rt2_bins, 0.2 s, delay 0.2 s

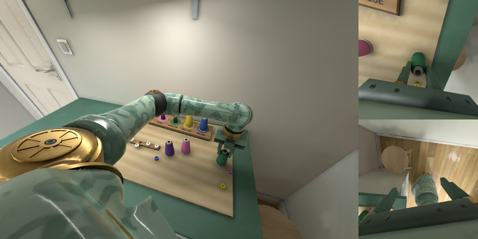R 388 -326 220, -1 0 -100, -65 -76 1, 110. L 509 180 85, 0 0 -100, 44 -90 0, 35. Base. Head 48 39. Camera 139 64 545, 52 58 -63, 74 -67 0

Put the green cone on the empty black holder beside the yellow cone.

0 128 128 128 128 128 128 0 128 129 137 128 128 128 255 128 128 128 128 128
